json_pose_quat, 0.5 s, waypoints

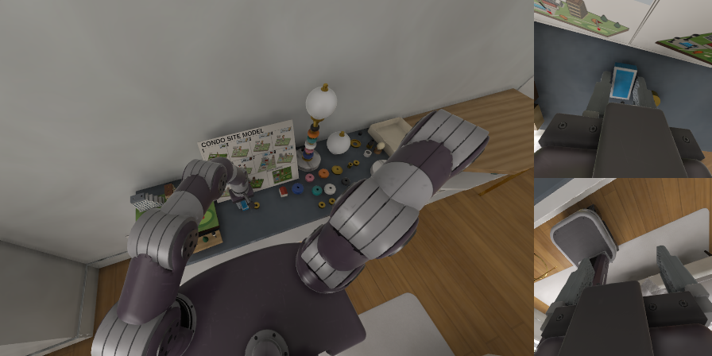R 139 -389 139, 1 -1 -100, -26 -97 0, 94. L 448 -69 20, 0 -1 -100, 6 -100 1, 35. Base. Camera 8 -26 874, 52 -19 -83, -34 -94 0
{"right": {"position": [0.139, -0.389, 0.139], "rotation": [0.003, 0.992, -0.129, 0.003], "gripper": 0.094}, "left": {"position": [0.448, -0.069, 0.020], "rotation": [0.004, 1.000, 0.029, 0.002], "gripper": 0.035}, "base": [0.000, 0.000, 0.000]}

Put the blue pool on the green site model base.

{"right": {"rotation": [0.003, 0.992, -0.129, 0.000]}, "left": {"position": [0.448, -0.068, 0.021], "gripper": 0.000}, "base": [0.000, -0.001, 0.000]}
